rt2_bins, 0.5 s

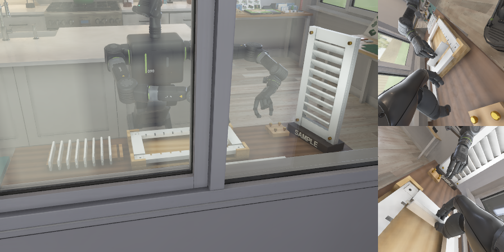R 492 220 872, 21 14 -97, 5 99 15, 5, tips 15 35 124, 24 54 126, 7 55 125, -10 43 56, -22 41 51. L 463 459 906, 41 5 -91, -12 99 0, 53, tips 15 -13 124, 24 -81 126, 6 -81 125, -10 -40 66, -22 -39 59. Base. Camera 1936 -357 1653, -86 25 -45, 27 96 1

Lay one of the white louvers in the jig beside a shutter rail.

0 127 127 120 134 135 126 255 128 128 128 128 128 128 128 128 128 128 128 128 128 128 128 128 128 128 128 128 128 113 128 128 128 128 128 128 128 128 128 128 128 128 128 128 128 128 128 128
